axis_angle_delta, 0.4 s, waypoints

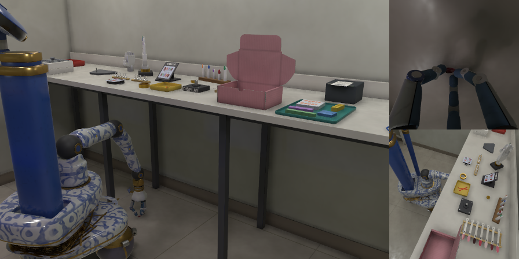R 503 -131 25, 0 -2 -100, 56 -83 1, 13, tips 0 -27 148, 7 4 147, -7 3 147. Base. Camera -1297 -922 1153, 92 24 -30, 24 -97 -1

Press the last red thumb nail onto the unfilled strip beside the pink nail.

position: 0.3 -0.1 -0.1; rotation: 0.04 0.00 1.00 16.0; gripper: 1.3; thumb: 0.0 -0.2 0.0; index: 0.0 0.0 0.0; middle: 0.1 -0.1 -0.1
